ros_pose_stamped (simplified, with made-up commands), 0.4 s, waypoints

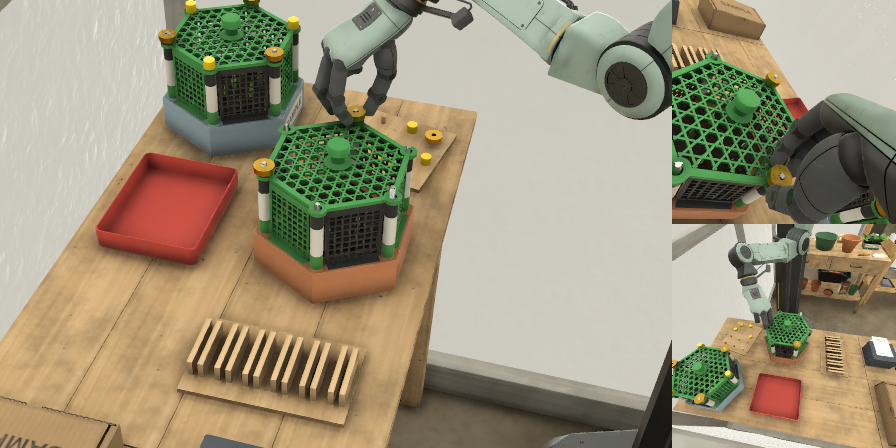R 279 -529 187, 2 0 -100, 97 -25 2, 19, tips 19 37 148, 31 76 149, 7 75 149, -13 50 70. Camera 1018 432 1038, -44 -60 -67, -82 57 3
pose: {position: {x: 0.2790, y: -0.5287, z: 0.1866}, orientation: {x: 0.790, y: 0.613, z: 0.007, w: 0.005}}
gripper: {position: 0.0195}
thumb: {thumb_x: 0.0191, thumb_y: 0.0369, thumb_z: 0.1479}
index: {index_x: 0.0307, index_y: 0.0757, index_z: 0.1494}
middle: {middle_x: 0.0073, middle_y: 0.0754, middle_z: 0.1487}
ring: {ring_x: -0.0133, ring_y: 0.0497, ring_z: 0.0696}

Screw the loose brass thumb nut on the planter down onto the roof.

pose: {position: {x: 0.2800, y: -0.5278, z: 0.1865}, orientation: {x: 0.931, y: 0.365, z: 0.003, w: 0.009}}
gripper: {position: 0.0044}
thumb: {thumb_x: 0.0217, thumb_y: 0.0498, thumb_z: 0.1441}
index: {index_x: 0.0297, index_y: 0.0687, index_z: 0.1474}
middle: {middle_x: 0.0073, middle_y: 0.0704, middle_z: 0.1467}
ring: {ring_x: -0.0133, ring_y: 0.0521, ring_z: 0.0678}
